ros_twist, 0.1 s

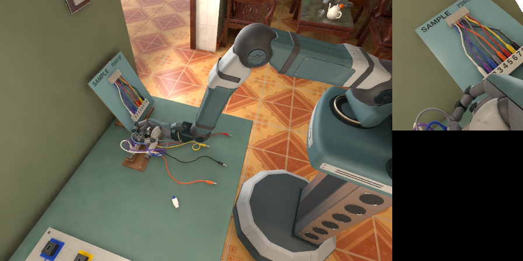R 686 276 59, 52 84 -18, 85 -52 1, 0, tips 19 37 107, 21 53 109, 6 45 62. Base. Camera 291 617 704, 26 -57 -78, -91 -42 1

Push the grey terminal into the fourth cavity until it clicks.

twist: {linear: {x: -0.001, y: -0.002, z: -0.012}, angular: {x: -0.53, y: 0.28, z: 0.12}}
gripper: {position: 0.000}
thumb: {thumb_x: 0.000, thumb_y: 0.000, thumb_z: 0.000}
index: {index_x: 0.000, index_y: 0.000, index_z: 0.000}
middle: {middle_x: 0.000, middle_y: 0.000, middle_z: 0.000}
cmd_vel: {linear: {x: 0.000, y: 0.000}, angular: {z: 0.00}}
